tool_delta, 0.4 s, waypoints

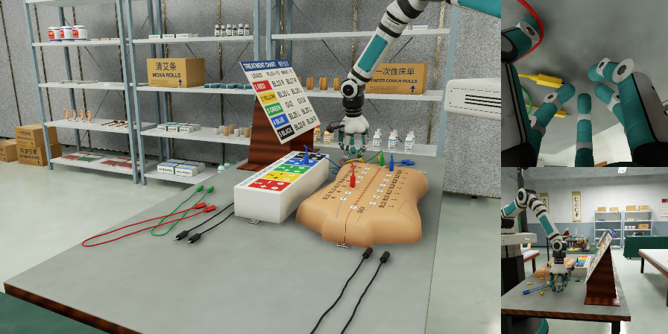R 389 366 1489, 12 98 16, 58 -20 79, 63, tips 0 -76 146, 20 -7 146, 12 17 147, -12 17 147, -19 -6 147. Base. Camera 395, 0 27 96, 100 1 0

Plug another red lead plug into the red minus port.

R520504502500500500506t500490500i500500500m501500500r500500500l500500500
